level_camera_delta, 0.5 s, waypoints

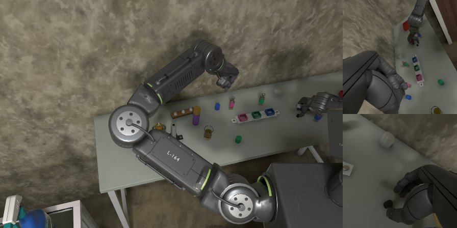R 610 986 813, 0 100 0, 19 0 98, 28, tips 13 19 105, 20 59 105, 5 60 105, -8 34 56, -18 33 50. L 182 647 638, 0 100 0, -85 0 -53, 0, tips 17 -37 67, 14 -40 105, 5 -37 63, -8 -34 56, -18 -33 50. Base. Camera 1902, 0 78 63, 100 0 0

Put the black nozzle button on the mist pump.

R499521499500500500501t500500500i500499500m500499500r500500501l500500500 L500500500500500500500t500500500i500500501m500500501r500500500l501500500
